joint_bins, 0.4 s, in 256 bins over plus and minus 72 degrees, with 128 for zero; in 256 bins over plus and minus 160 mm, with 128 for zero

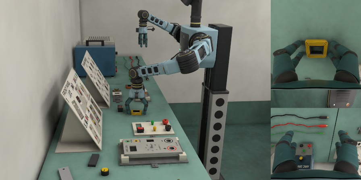R joints -64 77 90 119 97 -115 -73, 313 -455 267, 0 0 -100, 0 100 0, 112, tips 19 -66 131, 19 66 131, -19 66 131, -19 -66 131. L joints 76 62 -98 107 -102 73 39, 436 270 16, 0 0 -100, 99 -14 0, 73, tips 19 45 131, 19 -44 131, -19 -44 131, -19 44 131. Torso joints 734. Base. Camera 608 1778 635, -10 -94 -31, -99 11 1

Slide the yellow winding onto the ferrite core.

128 128 128 128 128 128 128 255 128 128 128 128 128 128 128 128 128 128 128 128 128 128 128 128 128 128 128 140 128 123 128 128 132 128 128 132 128 128 124 128 128 128 128 128
